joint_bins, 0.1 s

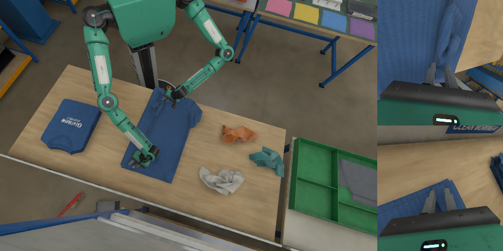R joints 59 19 -92 37 44 -87 86, 677 -414 852, -13 -68 -72, -77 -39 51, 22. L joints 51 26 -100 97 85 -53 20, 342 -19 857, -40 -42 -82, -57 -58 58, 22. Torso joints 836. Base. Camera 1006 -286 2123, -30 24 -93, 47 88 8

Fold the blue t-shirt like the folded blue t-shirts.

132 137 125 147 133 127 136 51 134 127 126 136 118 123 144 59 128 128 128 128
